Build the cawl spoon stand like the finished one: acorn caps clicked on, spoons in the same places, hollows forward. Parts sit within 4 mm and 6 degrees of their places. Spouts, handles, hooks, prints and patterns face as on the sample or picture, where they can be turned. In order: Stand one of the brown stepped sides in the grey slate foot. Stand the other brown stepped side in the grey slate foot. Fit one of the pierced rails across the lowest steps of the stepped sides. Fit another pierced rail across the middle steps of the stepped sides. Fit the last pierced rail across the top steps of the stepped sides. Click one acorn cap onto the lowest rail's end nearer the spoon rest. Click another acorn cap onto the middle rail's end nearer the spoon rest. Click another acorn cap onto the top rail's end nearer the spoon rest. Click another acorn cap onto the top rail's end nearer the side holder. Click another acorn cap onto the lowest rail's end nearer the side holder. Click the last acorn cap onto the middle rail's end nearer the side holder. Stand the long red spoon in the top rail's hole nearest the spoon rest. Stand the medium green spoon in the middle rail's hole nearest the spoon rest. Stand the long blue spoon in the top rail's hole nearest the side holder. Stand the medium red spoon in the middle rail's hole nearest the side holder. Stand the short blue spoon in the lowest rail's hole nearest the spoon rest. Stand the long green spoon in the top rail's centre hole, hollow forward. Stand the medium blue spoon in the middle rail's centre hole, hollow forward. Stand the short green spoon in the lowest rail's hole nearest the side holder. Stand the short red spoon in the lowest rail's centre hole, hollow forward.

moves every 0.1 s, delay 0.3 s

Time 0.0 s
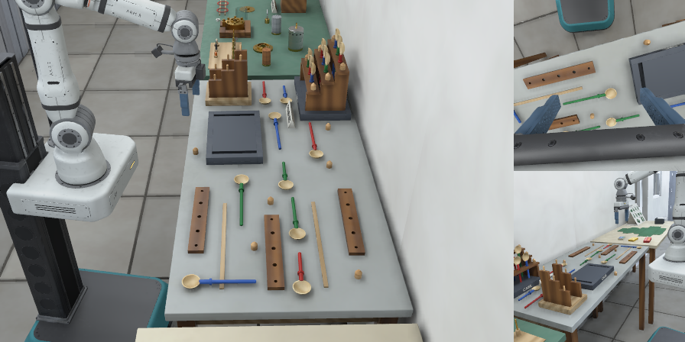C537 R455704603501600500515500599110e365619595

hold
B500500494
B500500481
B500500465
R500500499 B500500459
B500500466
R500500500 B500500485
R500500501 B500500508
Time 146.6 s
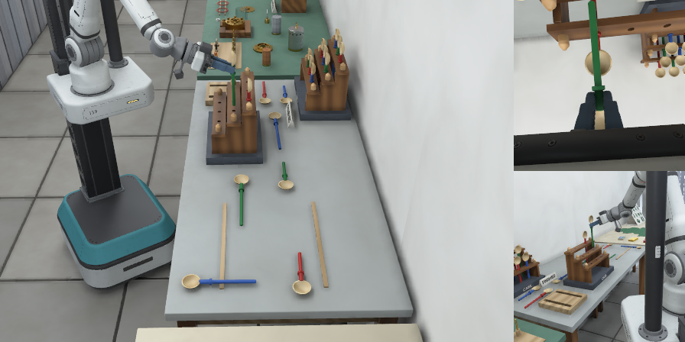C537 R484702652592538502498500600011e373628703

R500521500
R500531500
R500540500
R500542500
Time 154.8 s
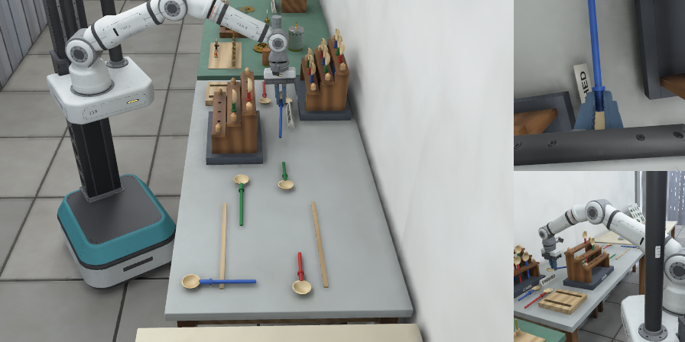C537 R525756700509599491401510510011e431673718

R501463505514510492500
R499463504514510492500
R497463503513510492500
R495463502513510492500
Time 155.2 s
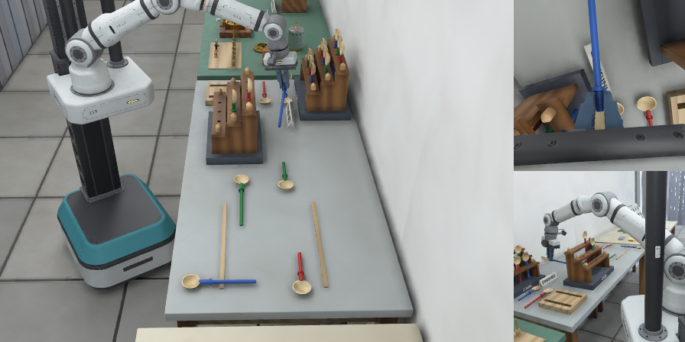C537 R527742703520598507405517524011e427666715

R493463501512511491500
R492464500512511491500
R491463499512511491500
R491464498511512492500
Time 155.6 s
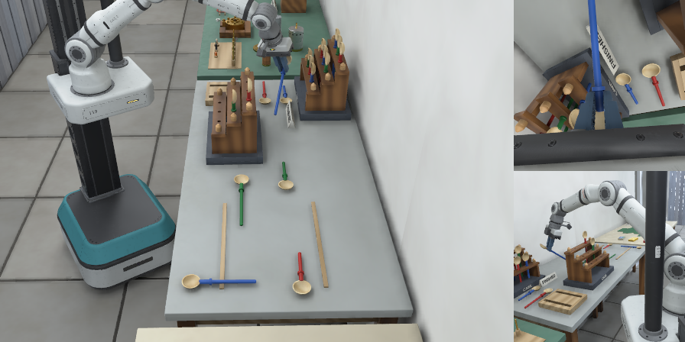C537 R525724704536590523414523545011e415652712

R491464498511512492500
R491463499511512491500
R490463498510512491500
R490464497510513491500
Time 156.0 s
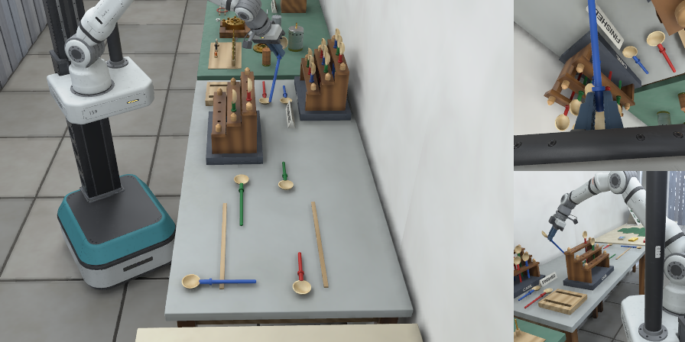C537 R522710703550582529425524561011e407644712

R489464496509513491500
R488465494509513492500
R486466493509513492500
R485468491509514492500
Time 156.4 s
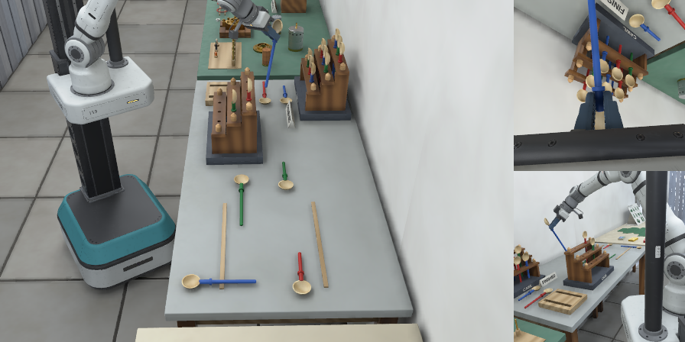C537 R518695702566569530441523577011e394635713

R482471487509514492500
R478476484509514492500
R476487480509515493500
R475498477509515493500
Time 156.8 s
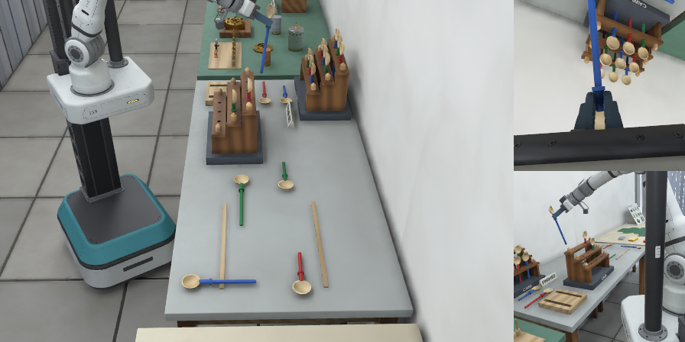C537 R511680698579556524460518590011e382628716

R475506476509515493500
R477510476508514494500
R484513484506511496500
R493516492504507497500
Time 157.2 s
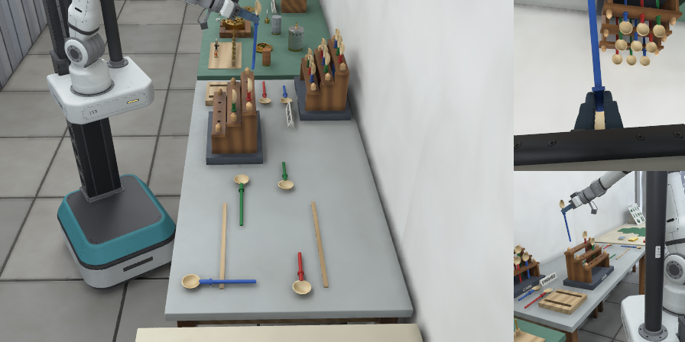C537 R501676690589544512482508598011e369623719

R498512498
hold
hold
hold
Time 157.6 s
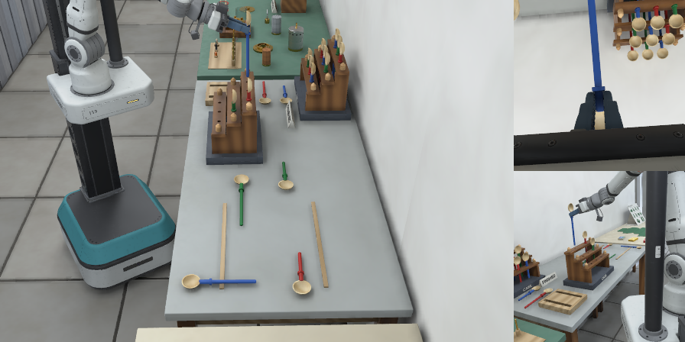C537 R495682684592538503497500600011e364622720

hold
hold
R500505500500499500500
R500510500500498500500
R500512500
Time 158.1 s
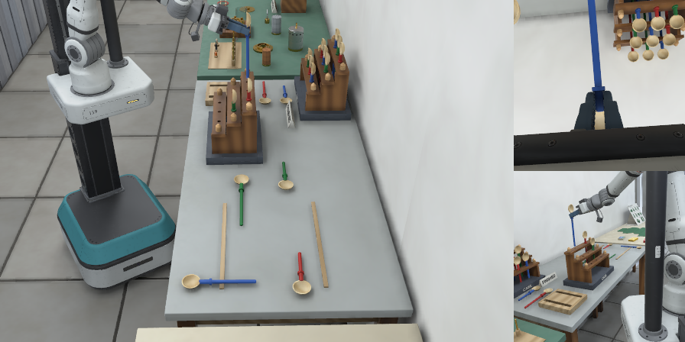C537 R495683684592538503496500600011e365622720

R500513500
R500522501
R500533500
R500540500
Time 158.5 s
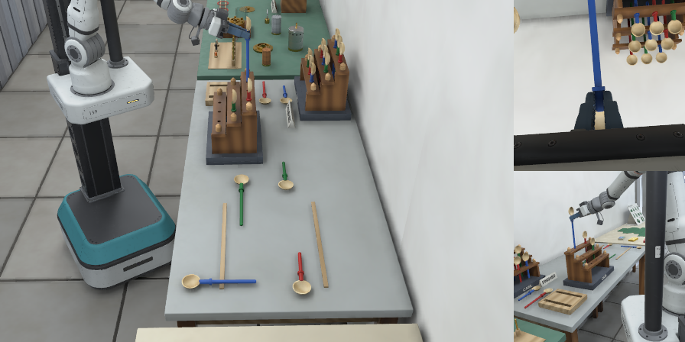C537 R495687684592538505495500600011e366623719

R500543500
R500543500
R500543500
R500541500
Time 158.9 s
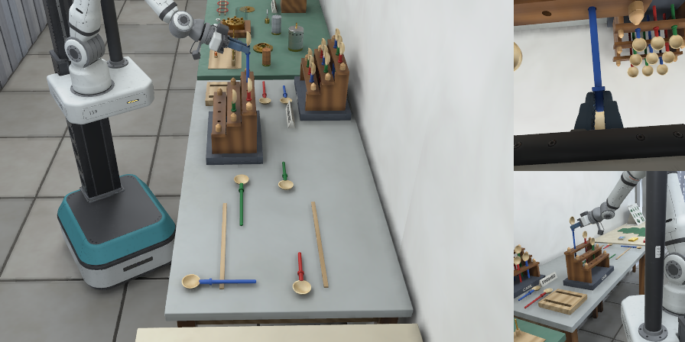C537 R495701684592538505495500600011e372624716

R500537500
R499526500
R499514500
R499505500
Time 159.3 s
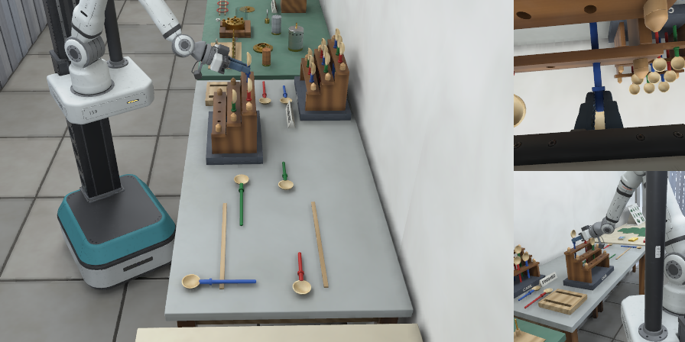C537 R495719684592538505495500600011e382629711

R500501500
hold
hold
R500500500500499500512
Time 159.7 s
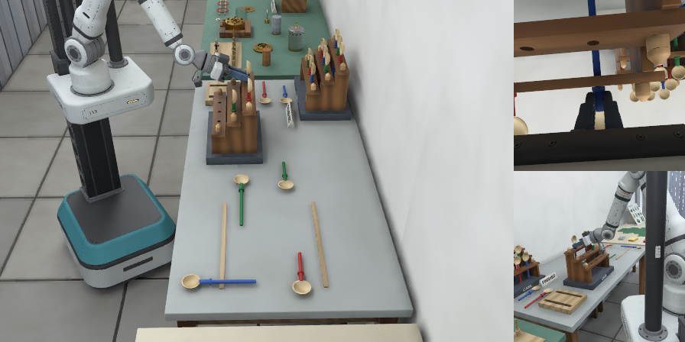C537 R495725684592538505495500600011e387632708

hold
hold
hold
hold
hold
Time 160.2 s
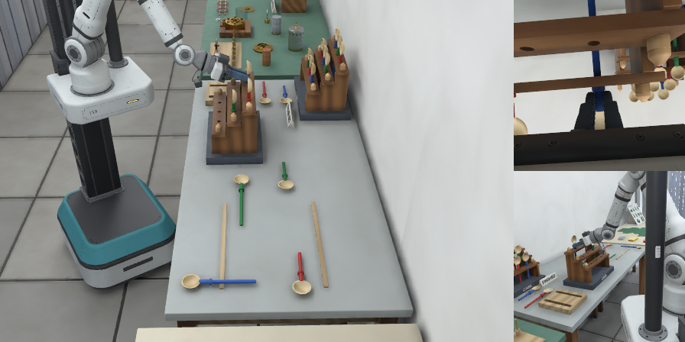C537 R495725684592538506494500600013e387632708

R498499500
R489495500
R479490500502500500500
R474488503509498500500
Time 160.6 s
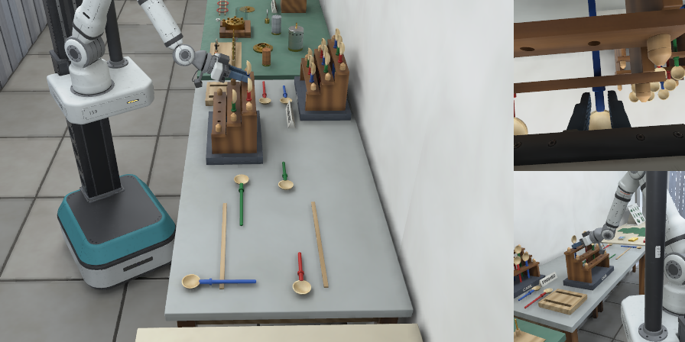C537 R495725684592538506494500600023e387632708

R477490508515497501500
R484493515518496503500
R489493522518495504507
R491494527518495505500
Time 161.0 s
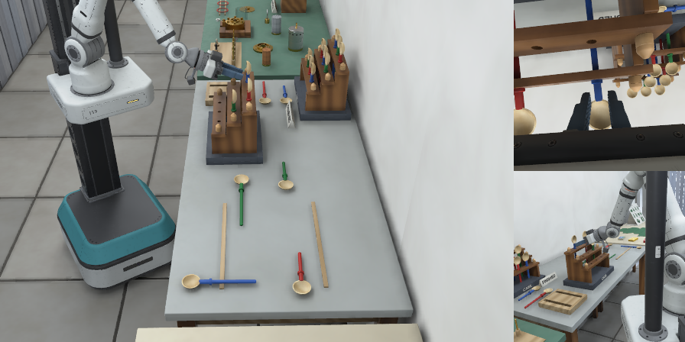C537 R486721685592538510492492599023e379628709

R493495527517496506500
R494495528517496507500
R495496527517496508500
R495496527516496509500
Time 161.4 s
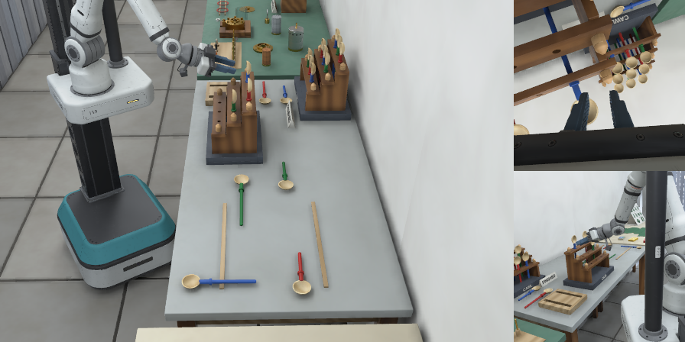C537 R482719693589538524488468594030e377627710

R496496527515496511500
R497497528515496512500
R499498527514497512500
R501500527513498513500
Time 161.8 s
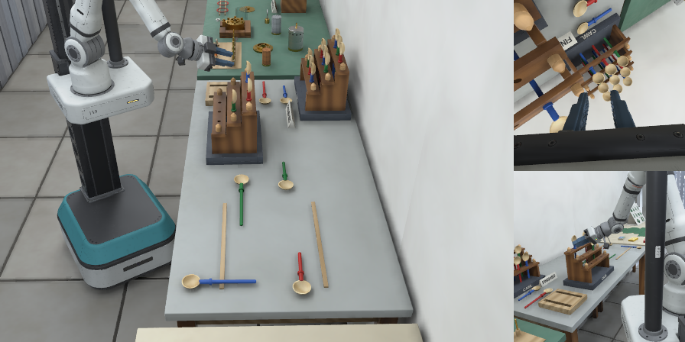C537 R480717704583541539488445583030e375626713

R503500526513498514500
R505502525512499515500
R509504523511499516500
R512505522510499516500
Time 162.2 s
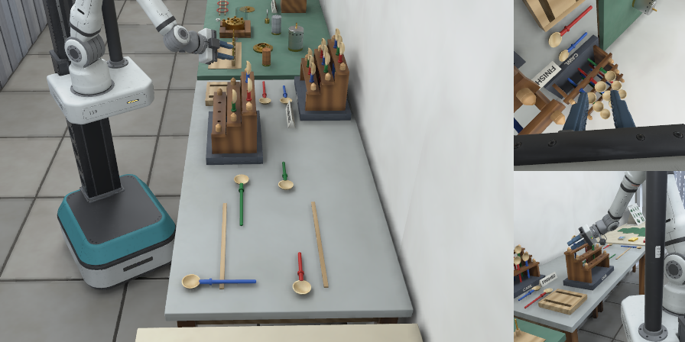C537 R479716716573545551496428569030e375626715

R514506519509500516500
R516507515508501517500
R518509512507502518500
R520510509505502518500
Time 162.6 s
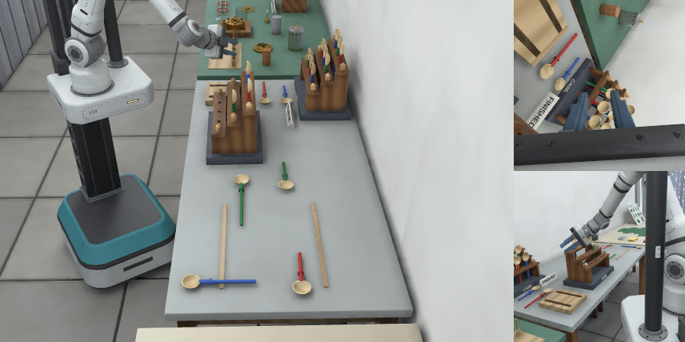C537 R483718726561552560513418556030e381628716

R520511506504503518500
R519511505504504518500
R519512504503504518500
R518514503502505518500
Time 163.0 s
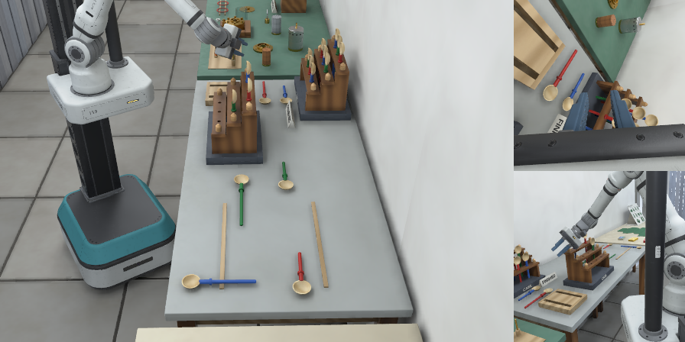C537 R491722732548559565536420547030e390632716

R517516503501506518500
R516517504499506518500
R515518504498507517500
R513520503498508517500
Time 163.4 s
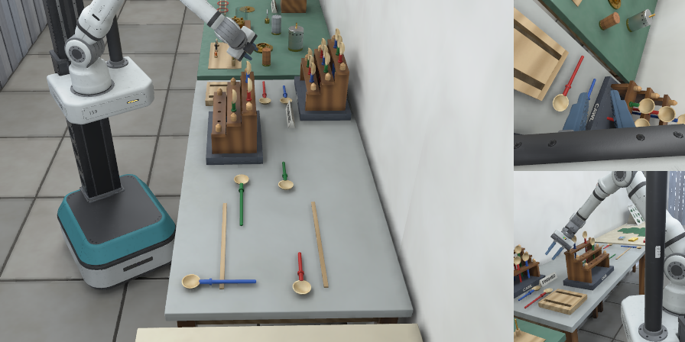C537 R499727734534568565559430541030e401639715

R510521502497508516500
R509522502496509516500
R508522502495510515500
R506522501494510515500
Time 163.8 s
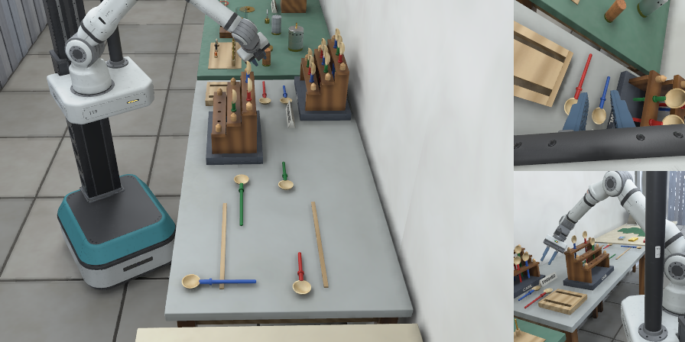C537 R506736735520577560581452534030e414650716

R504523501493510514500
R503524501493511513500
R502524500492512512500
R501523500491512512500
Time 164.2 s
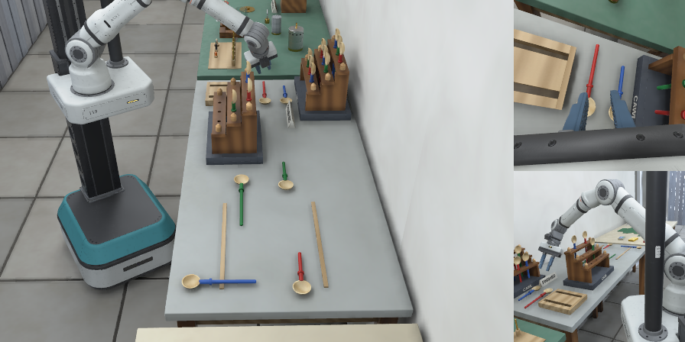C537 R509745736511584553592471526030e419655718

R500522500492512510500
R500521501494509507500
R499519501496505504500
R499512500
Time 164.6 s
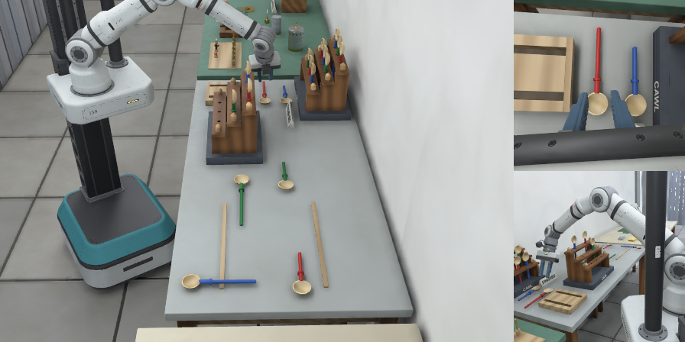C537 R510755736503591542599492511030e425662721

hold
hold
hold
R501509504
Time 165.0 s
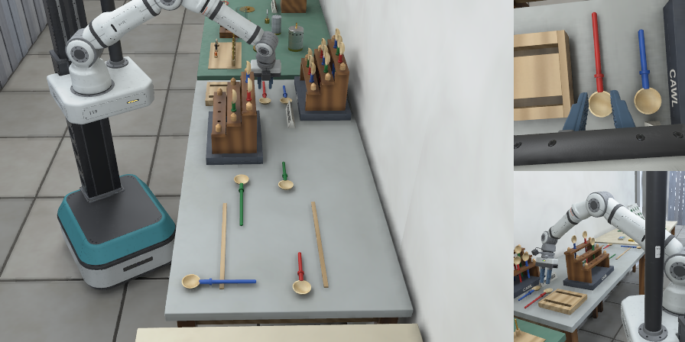C537 R509763736499593536600500503030e427666723

R501519508
R500526510
R499526510
R499521509
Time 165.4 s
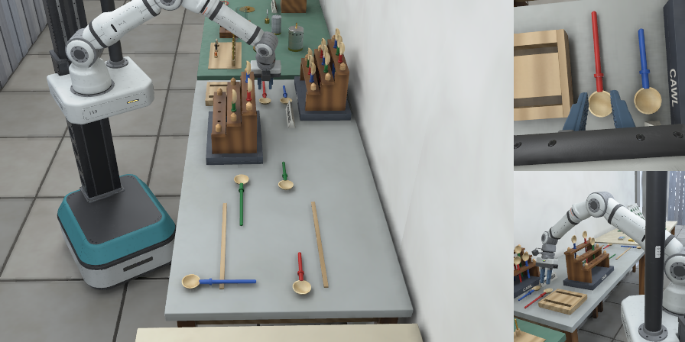C537 R510764737500593536600499503030e428666723

R500516507
R500509503
hold
hold
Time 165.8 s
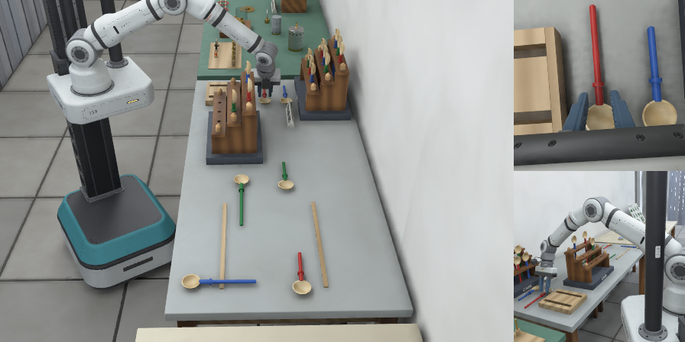C537 R510775741499593536600499503030e431671725

R500499500500501500470
hold
hold
hold
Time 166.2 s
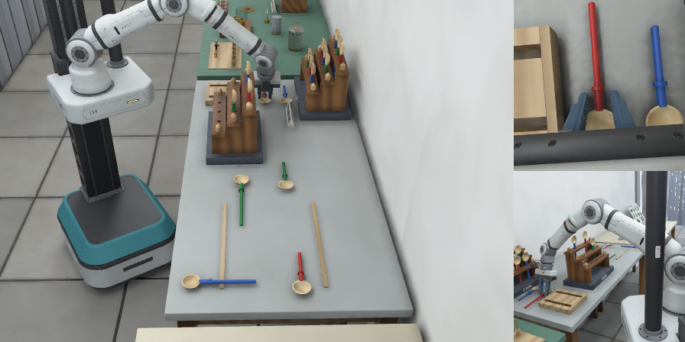C537 R510777742500593536600499503030e431672725

hold
hold
R500498500
R500490500500499499500
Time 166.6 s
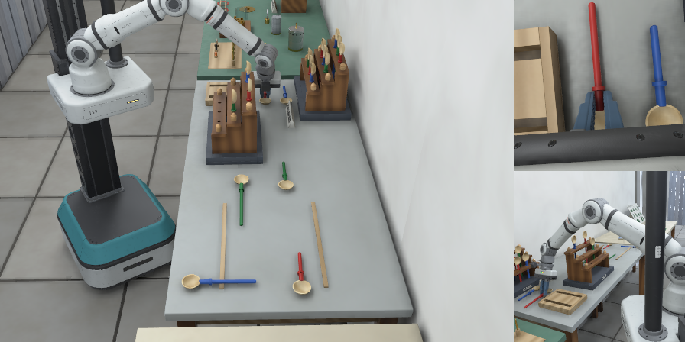C537 R510777742500593536600499502011e431672725

R500480500501497497500
R501472501503493493500
R501470501506490489500
R502470501506489487500
R501469500505489486500
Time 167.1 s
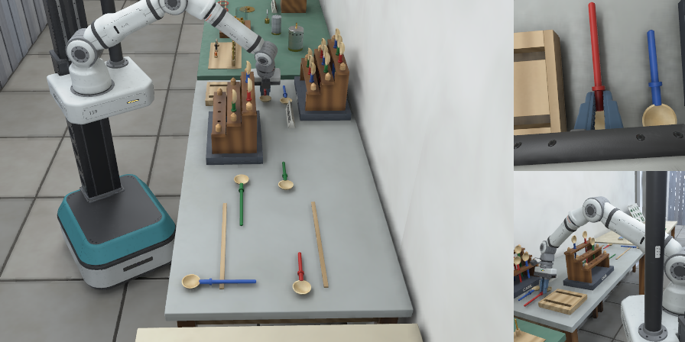C537 R510771742502593537600496505011e429667725

R501469500504489485500
R501469499504489485500
R501469499503490485500
R501469498502491484500
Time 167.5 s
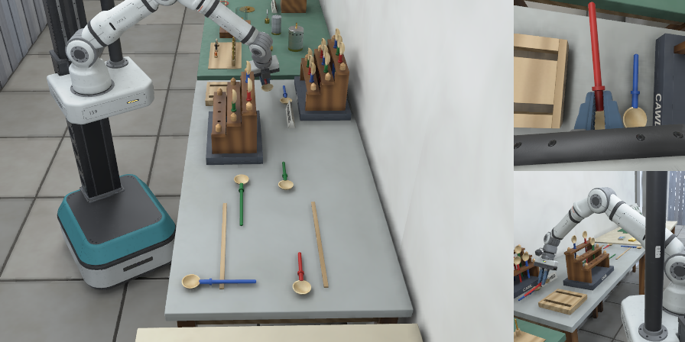C537 R510760742511589544596479518011e424660723

R500469498501491484500
R499469496500491484500
R499470495499492483500
R499469495498492483500
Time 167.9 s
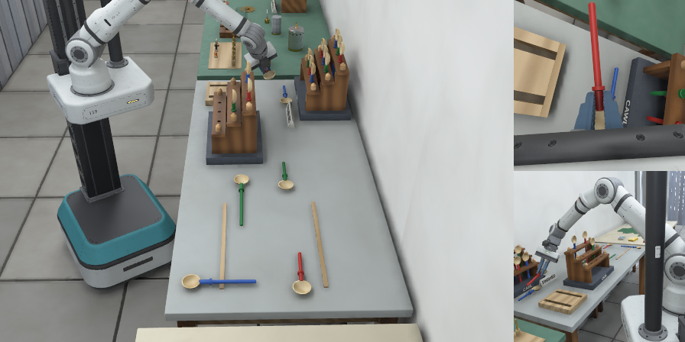C537 R511745741526582551583454532011e414650721

R499469495496492483500
R499469493496493483500
R498470492495494483500
R497470491494494483500
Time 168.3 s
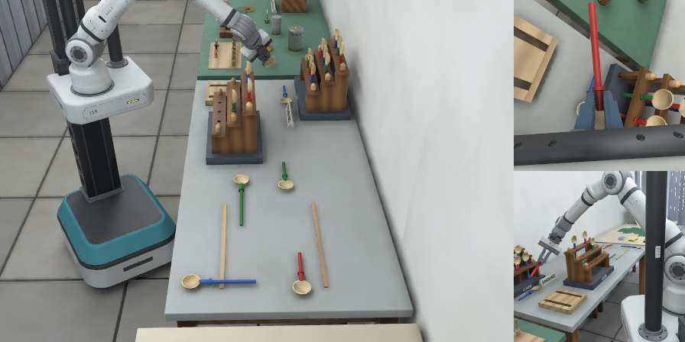C537 R510733739537576553567438541011e408644720

R496471490493495484500
R496471489493495484500
R495471487492496484500
R495472486490496484500
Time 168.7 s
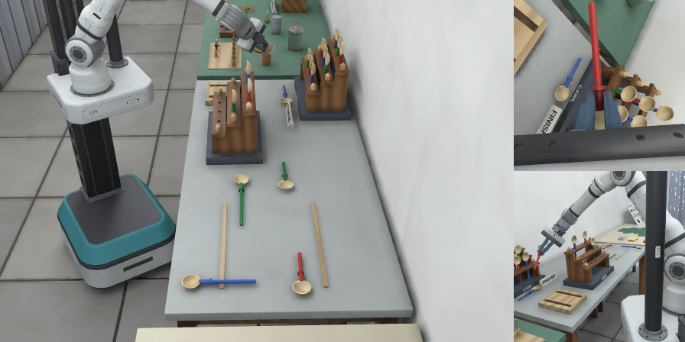C537 R510720736551569552545428552011e399636720

R494473485489497485500
R493474484489497485500
R492475482489498486500
R491476481488498486500
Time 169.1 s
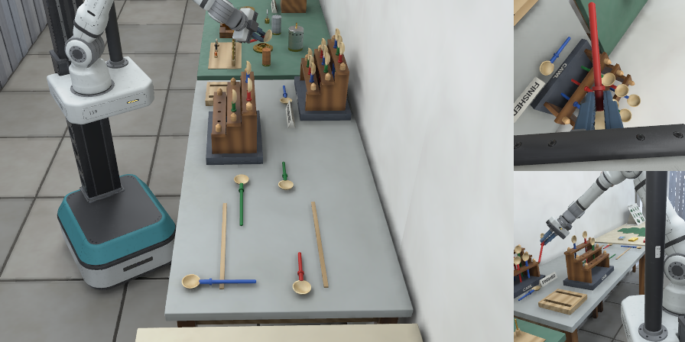C537 R507708731563562547524427564011e389631721

R490478480486499487500
R490479478486499488500
R489481477486499488500
R488483476485500489500
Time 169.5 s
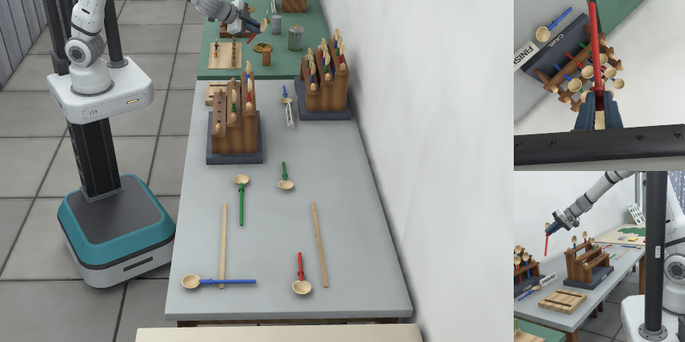C537 R504697723574554540506436576011e379626721

R488483475484501490500
R488483475484501491500
R487484474483501491500
R487484474483501492500
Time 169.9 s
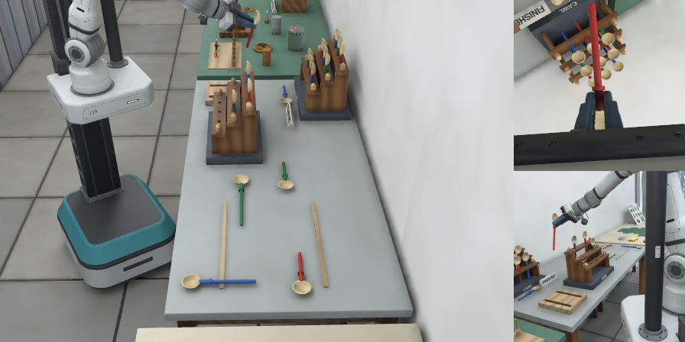C537 R498688712584547527495456590011e367622722

R486485474483502493500
R486486474483502494500
R483491469486502496500
R481499466490502497500
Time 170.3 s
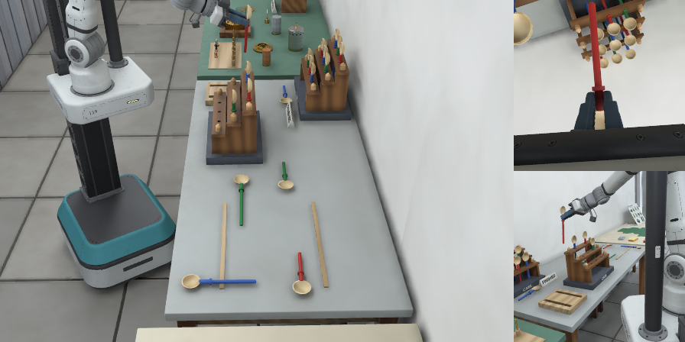C537 R493681701590542515493481598011e359621724

R484519471495501499500
R488536480
R494539489
R498530496
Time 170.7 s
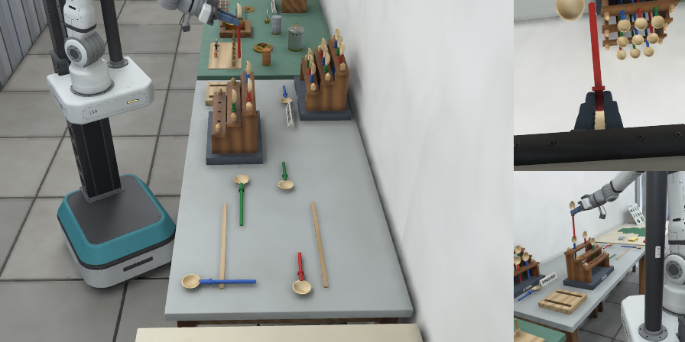C537 R486678689592539506495498600011e355620724

R499516500
R500505501499500500500
hold
hold
